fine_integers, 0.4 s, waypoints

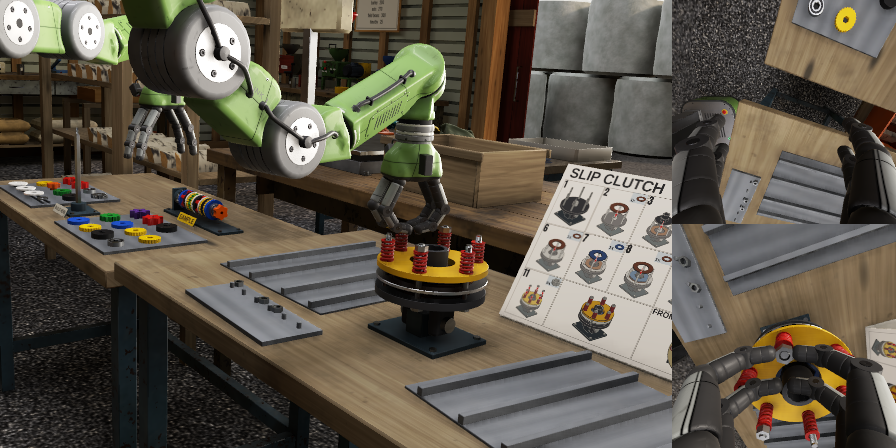R 570 -280 978, 0 0 -100, 82 -57 0, 14, tips 19 -15 130, 18 15 131, -18 10 129, -18 -10 129. L 646 348 1035, 0 0 -100, 100 -3 0, 126, tips 19 74 147, 18 -74 147, -18 -74 146, -18 74 147. Base. Camera -482 -799 1250, 83 52 -22, 54 -84 6
56995,-27961,97783,27805,14551,-57,1391,1873,-1458,13030,1842,1532,13081,-1842,1032,12897,-1842,-975,12857,64563,34781,103479,-22530,-21889,45,12610,1855,7355,14680,1842,-7411,14684,-1842,-7443,14636,-1842,7405,14671,0,0,0

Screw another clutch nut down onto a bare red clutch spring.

57727,-28285,97811,23660,20611,-82,1868,1874,-1774,13050,1842,1809,13095,-1842,1332,12897,-1842,-1275,12857,64523,34793,103494,-22535,-21892,41,12610,1830,7284,14756,1842,-7343,14697,-1842,-7451,14630,-1842,7464,14618,-24,-7,-2
